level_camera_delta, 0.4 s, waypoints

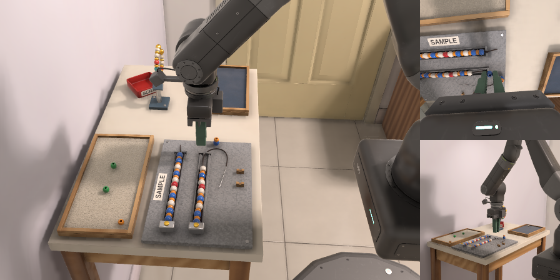R -21 588 684, -1 100 0, 5 0 100, 13. Base. Camera 637, 0 66 75, 100 0 0

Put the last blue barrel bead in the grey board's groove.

R538510529500500500496 B500500500
